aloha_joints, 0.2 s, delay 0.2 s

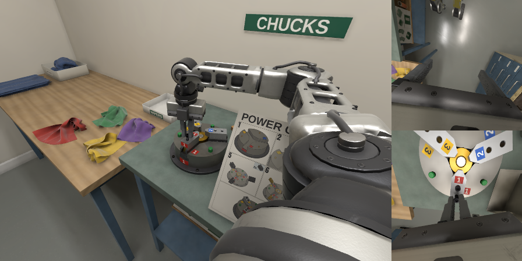R joints 75 78 -75 96 -93 91 86, 411 -441 998, 0 0 -100, -93 -37 0, 12. L joints 154 38 -119 95 138 -102 50, 357 188 1307, 0 0 -100, 0 100 0, 110. Torso joints 469. Base. Head -53 36. Camera 93 -70 1359, 49 -65 -58, -79 -61 0
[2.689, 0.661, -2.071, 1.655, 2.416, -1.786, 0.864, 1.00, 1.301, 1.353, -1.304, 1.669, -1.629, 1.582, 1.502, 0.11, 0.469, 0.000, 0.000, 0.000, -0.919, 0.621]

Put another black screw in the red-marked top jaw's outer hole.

[2.689, 0.660, -2.071, 1.655, 2.416, -1.786, 0.865, 1.00, 1.276, 1.352, -1.314, 1.670, -1.638, 1.547, 1.503, 0.00, 0.469, 0.000, 0.000, 0.000, -0.918, 0.620]
